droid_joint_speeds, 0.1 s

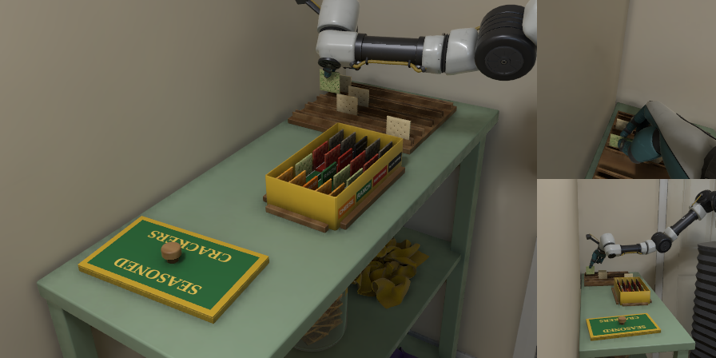R joints 35 26 51 -26 -82 121, 503 -610 90, 34 -29 -90, -57 -82 5, 0, tips 15 37 124, 17 53 125, 6 44 69, -10 40 61, -21 39 55. Torso joints 428. Base. Camera 483 716 589, 11 -86 -50, -99 -10 -5

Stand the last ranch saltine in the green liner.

[-0.32, 0.01, 0.93, 0.14, -0.29, -0.62, 1.00, 0.000, 0.000, 0.000, 0.000, 0.000, 0.000, 0.000, 0.000, 0.000, 0.000, 0.000, 0.000, -0.003, 0.001, -0.012, 0.000, 0.000, 0.000, 0.00]
